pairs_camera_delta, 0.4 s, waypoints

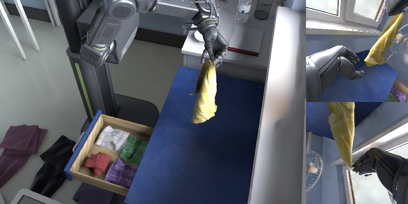R 198 -136 990, -14 74 -66, 69 55 47, 0, tips 11 40 104, 19 43 106, 2 39 106, -10 38 102, -24 39 92. L 223 -157 1232, -50 86 3, -78 -47 42, 29, tips 13 -18 104, 18 -60 105, 3 -61 105, -10 -60 102, -23 -62 92. Base. Camera 1217, -3 -64 -77

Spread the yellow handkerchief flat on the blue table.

R: position x=+1 y=-1 z=+0 rotation rx=-0.1 ry=+0.0 rz=+0.0 grip=+1 thumb thumb_x=+4 thumb_y=+19 thumb_z=-10 index index_x=-3 index_y=-14 index_z=-6 middle middle_x=+2 middle_y=-5 middle_z=-4 ring ring_x=+0 ring_y=+0 ring_z=+0 little little_x=+0 little_y=+1 little_z=+0 | L: position x=+0 y=+0 z=-1 rotation rx=-0.5 ry=+0.8 rz=+0.1 grip=-1 thumb thumb_x=+0 thumb_y=+0 thumb_z=+0 index index_x=+0 index_y=+0 index_z=+0 middle middle_x=+0 middle_y=+0 middle_z=+0 ring ring_x=+0 ring_y=+0 ring_z=+0 little little_x=+0 little_y=+0 little_z=+0 | base forward=+0 left=+0 turn_left=+0.0
